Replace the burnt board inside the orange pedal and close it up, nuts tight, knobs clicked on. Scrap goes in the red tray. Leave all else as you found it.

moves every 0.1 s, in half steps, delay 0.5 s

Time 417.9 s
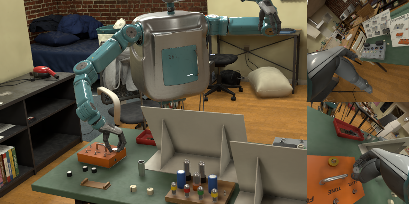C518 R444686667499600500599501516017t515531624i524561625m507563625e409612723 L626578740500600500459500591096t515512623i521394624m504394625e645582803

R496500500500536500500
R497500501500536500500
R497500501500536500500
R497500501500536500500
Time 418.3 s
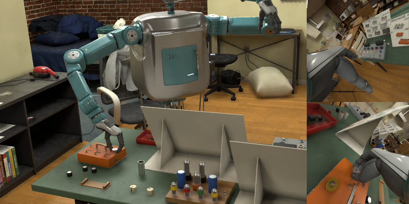C518 R444686667499600501584501445017t516531624i524562625m506563625e397598732 L626578740500600500459500591096t515512623i521394624m504394625e645582803

R499500502500536500500
R499500502499538502500e494512515
R497500501499540502500
R497500501500540500500e497524519
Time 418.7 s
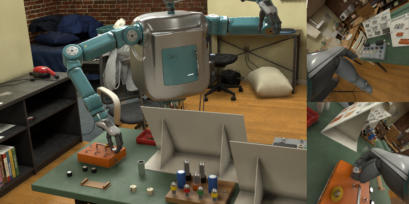C518 R444686667500600501566501425017t516531624i524562625m506563625e396594732 L626578740500600500459500591096t515512623i521394624m504394625e645582803

R497500501500550500500
R497500501499578502500
R497500501499600502500
R497500501499608502500
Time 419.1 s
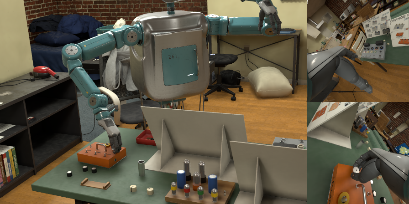C518 R444686667500600500543501410017t516531624i524562625m506563625e395596734 L626578740500600500459500591096t515512623i521394624m504394625e645583803

R499500502499588502500
R501498503499546502500
hold
hold
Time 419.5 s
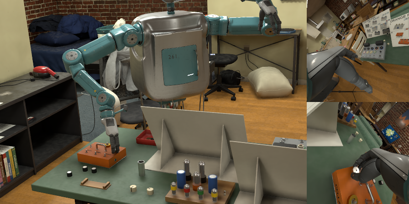C518 R444686667500600500497500400017t516531624i524562625m506563625e398610740 L626578740500600500459500591096t515512623i521394624m504394625e645582803

hold
Rt499505499i500497500m500496499
R499496502502496501500t500501500i500499500m500499500
R499490502500490500500t500499500i500501500m500501500
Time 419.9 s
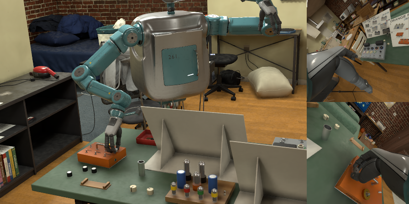C518 R444686667500600500449500414017t516530624i524562625m506562625e406623740 L626578740500600500459500591096t515512623i521394624m504394625e645582803

R499486502500484500500t500498500i499501500m500501500
R499482502500476500500i500502499m500502499
R500484500500462500500t500498500i500502500m500503500
R498492499502432501500t500497500i500505500m500505500
R500498500503408499500t499497500m500504500
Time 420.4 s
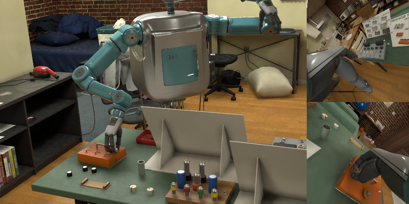C518 R444686667499600500450500413019t517530624i524563626m506563626e405622740 L626578740500600500459500591096t515512623i521394624m504394625e645582803

R500500500501408498500
R500500500501418498500
R500500500501426498500
R499498497501442498500
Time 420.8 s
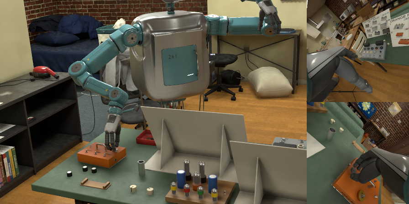C518 R443683668499600500472500404023t516527624i524565625m506566626e398611740 L626578740500600500459500591096t515512623i521394624m504394625e645582803

R497498496500456500500
R498498499500460500500
R498500499500460500500
R500500500501462498500
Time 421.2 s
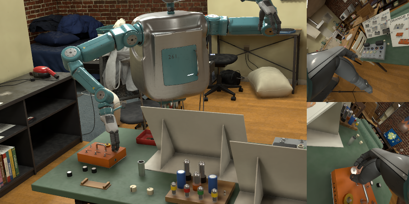C518 R444683668499600501536501407029t516525624i524569626m506569625e395594735 L626578740500600500459500591096t515512623i521394624m504394625e645582803

R500500500501454498500e507520495
R501500498500442500500
R503500499500432500500
R502500501501422498500
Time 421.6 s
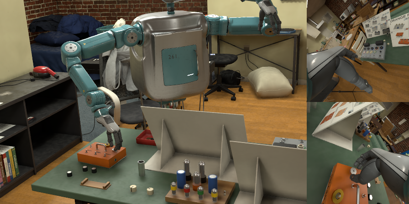C518 R443682667499600500565501424029t516525624i524569626m506569625e395592733 L626578740500600500459500591096t515512623i521394624m504394625e645582803

R501500498500408500500
R501500498500396500500
R500502500502392501500
R502500501501390503500
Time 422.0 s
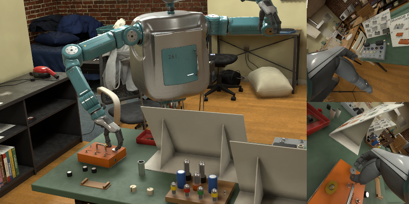C518 R443682667499600500585501448029t516525624i524569626m506569625e397596732 L626578740500600500459500591096t515512623i521394624m504394625e645582803

R503500499501390503500
R501504498501404503500
R498512499501432503500
R496518500500458504500
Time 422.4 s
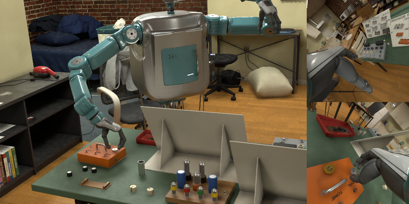C518 R443682667501600500598499521029t516525624i524569626m506569625e411612721 L626578740500600500459500591096t515512623i521394624m504394625e645582803

R498516499500476504500
R498512499501486503500
R498506499499494502500
hold
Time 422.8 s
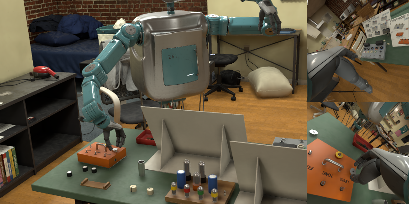C518 R444683667501600500558499581029t516525624i524569626m506569625e428614709 L626578740500600500459500591096t515512623i521394624m504394625e645582803

hold
hold
R500500500500502500500t499504501i500494500m500495500
hold
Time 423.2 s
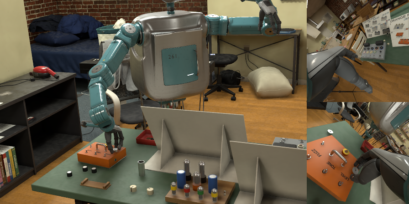C518 R444686667500600501544499590029t516525624i524569626m506569625e432614707 L626578740500600500459500591096t515512623i521394624m504394625e645582803

R500500500500504500500t500505500i500494500m500495500
Rt500506500i500496500m500495500
R500500500500504500500t500504499i500497499m500498499
R500500500500514500500t501508497i499496498m500497498
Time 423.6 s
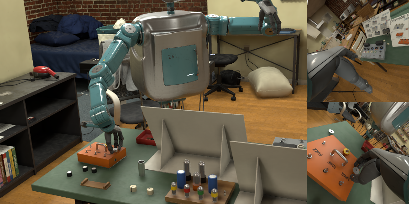C518 R444686667499600500544500590029t516525624i524569626m506569625e432614708 L626578740500600500459500591096t515512623i521394624m504394625e645582803

R500502500500548500500t501511497i499495498m500496498
R498502499500584500500m500496498e435500540
R498500499498602499500i499495499m500495499
R498500499498606499500t502511497i499494498m500494498
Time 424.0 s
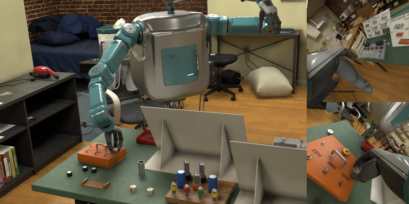C518 R444686667499600500546500589019t515529625i524563626m506564626e431614708 L626578740500600500459500591096t515512623i521394624m504394625e645582803

R498500499498608499500
R498500499498608499500
R498500499498608499500e427442558
R498500499498602499500
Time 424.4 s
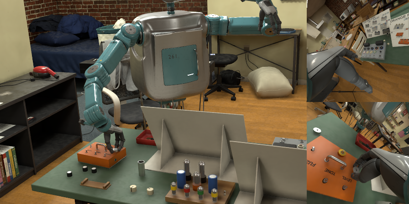C518 R443686667499600500579501561017t515531624i524562625m506564625e419614716 L626578740500600500459500591096t515512623i521394624m504394625e645582803

R498500499498578499500
R498500499498552499500
R498500499498540499500
R497500501500536500500
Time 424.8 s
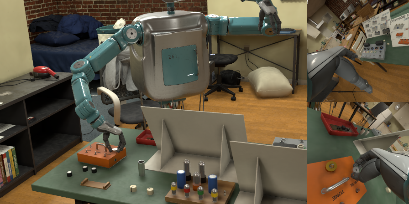C518 R443686667499600500600501496017t515531624i524562625m507564625e405611728 L626578740500600500459500591096t515512623i521394624m504394625e645582803

R497500501500536500500
R499500502500536500500
R499500502500538500500
R500500500500538500500e495510513
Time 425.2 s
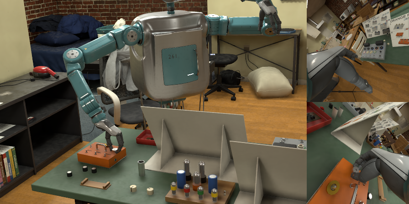C518 R443686667499600501579501439017t515531624i524562625m507564625e397597733 L626578740500600500459500591096t515512623i521394624m504394625e645582803

R500500500500540500500
R500500500500540500500e496532525
R500500500499542502500
R500500500499562502500
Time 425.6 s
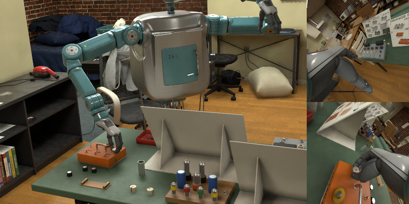C518 R443686667499600501560501420017t515531624i524562625m507564625e396594733 L626578740500600500459500591096t515512623i521394624m504394625e645582803

R498500499498590499500
R497500501498604499500
R498500499499604502500e566608509
R500500500499572502500
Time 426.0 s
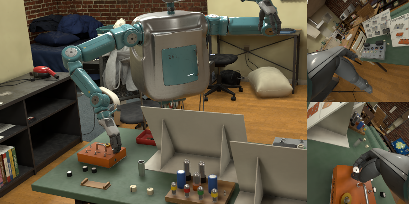C518 R444686667500600501538501408017t515531624i524562625m507564625e395598736 L626578740500600500459500591096t515512623i521394624m504394625e645582803

hold
hold
R499500502502500501500
hold
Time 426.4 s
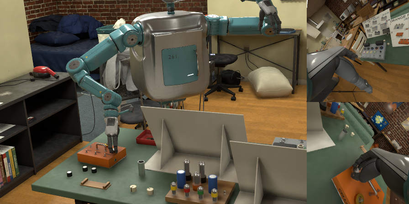C518 R444686667500600500470500405017t516531624i524562625m507564625e404623743 L626578740500600500459500591096t515512623i521394624m504394625e645582803

hold
R499498502499498502500t501509498i499495499
R497496501499496502500t500504499i500498500m500498499
R497492501500492500500t500499500i500500499m500501500
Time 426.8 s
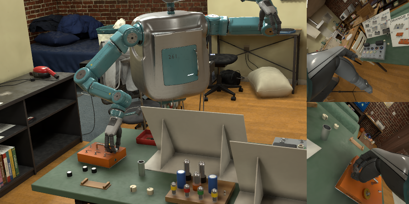C518 R444686667500600500450500414017t515531624i524562625m507563625e407626743 L626578740500600500459500591096t515512623i521394624m504394625e645582803

R500484500500488500500i500501500
R500480500500476500500t499499500i500502500m500502500
R500484500500462500500t500498500i500502500m500503500
R497492501503434499500t500495500i500505500m500505500
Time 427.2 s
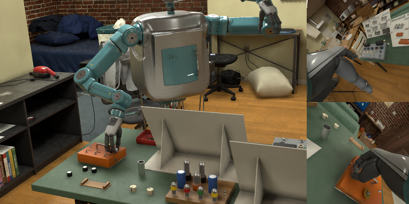C518 R444686667499600500450500413017t516531624i524562625m507563625e407626743 L626578740500600500459500591096t515512623i521394624m504394625e645582803

R500498500503410499500i499504500
R500498500501406498500i499503500
R502500501501412498500
R500500500501424498500i500501500
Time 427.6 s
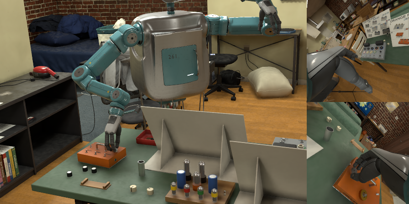C518 R443683667499600500463500407021t515529624i525564625m507565625e402620743 L626578740500600500459500591096t515512623i521394624m504394625e645582803

R497498496499444497500
R496498498498456499500
R498500499500460500500
R498500499502462501500
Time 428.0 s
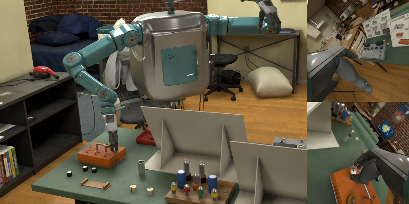C518 R443683668499600501524501403029t515525624i524568625m507569625e394599738 L626578740500600500459500591096t515512623i521394624m504394625e645582803

R500500500500460500500
R500500500500448500500
R501500498501436498500
R503500499501426498500
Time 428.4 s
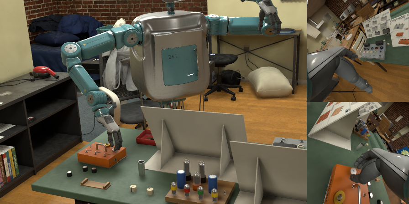C518 R443683668499600500561501421030t515524624i524569625m507569625e395592734 L626578740500600500459500591096t515512623i521394624m504394625e645582803

R503500499500412500500
R500500500500400500500
R500500500502394501500
R501502498501398503500
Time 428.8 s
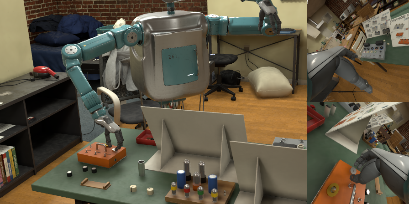C518 R443682667499600500584501446030t515524624i524569625m507569625e397599733 L626578740500600500459500591096t515512623i521394624m504394625e645582803

R501508498501422503500
R500516500501448503500
R497518501501468503500
R498516499501482503500
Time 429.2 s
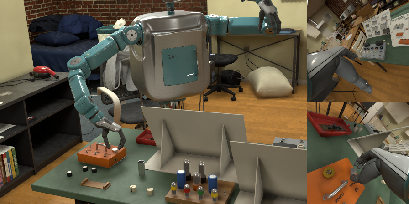C518 R443682667500600500600500509030t515524624i524569625m507570625e409613725 L626578740500600500459500591096t515512623i521394624m504394625e645582803

hold
hold
R499500502
hold
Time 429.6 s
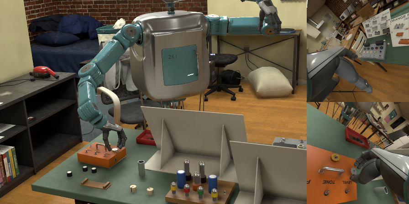C518 R444684667501600500583499555030t515524624i524569625m507570625e419615716 L626578740500600500459500591096t515512623i521394624m504394625e645582803

hold
Rt500503500i500498500m500497500
R500502500500502500500t500505500i500496500m500495500
R500502500500504500500t500505500i500496500m500495500
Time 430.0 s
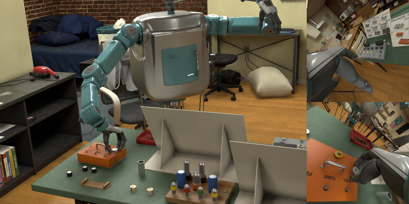C518 R444686667500600500579500562030t515524624i524569625m507570625e423616714 L626578740500600500459500591096t515512623i521394624m504394625e645582803

R500500500500504500500t500505500i500496500m500495500
R500500500500504500500t500504500i500495500m500495500
R498500499500514500500t499500500m500499500
R498502499499550502500t500505499i499499500m500498499
R497502501497586501500t501511496i499497498m499495497
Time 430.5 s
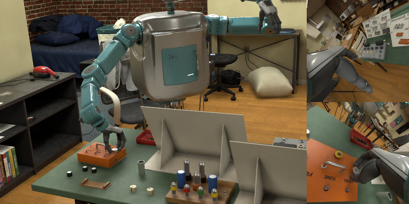C518 R444686667500600500579500561026t516527624i524567625m507567625e422616714 L626578740500600500459500591096t515512623i521394624m504394625e645582803

R497502501498604499500t502516495i499494498m499493497e413476576
R497500501498608499500
R497500501498608499500t503514496i499493498m500492497
R500500500498604499500i498492498e444428536
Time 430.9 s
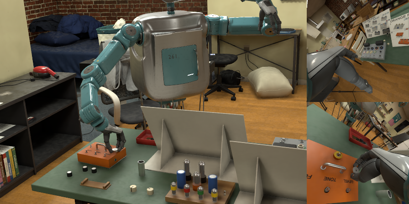C518 R444686667499600501585500552020t515529625i524563626m507563626e418616718 L626578740500600500459500591096t515512623i521394624m504394625e645582803

R500500500498582499500
R500500500498556499500
R498500499498544499500
R499500502500542500500
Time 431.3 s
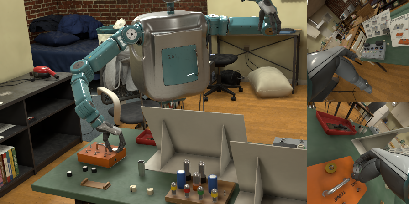C518 R443686667498600500598502480017t514532624i524564625m506563625e401608733 L626578740500600500459500591096t515512623i521394624m504394625e645582803

R500500500501540498500
R502500501501546498500e495516518
R502500501500556500500t505514496
R498500499497562501500e501562544
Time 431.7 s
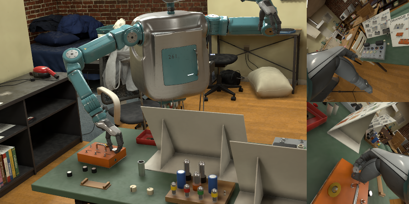C518 R443686667499600500574501432017t514532624i524563625m506563625e396597734 L626578740500600500459500591096t515512623i521394624m504394625e645582803

R496500498497558501500
R494500499500536500500
R496500500500514500500
hold
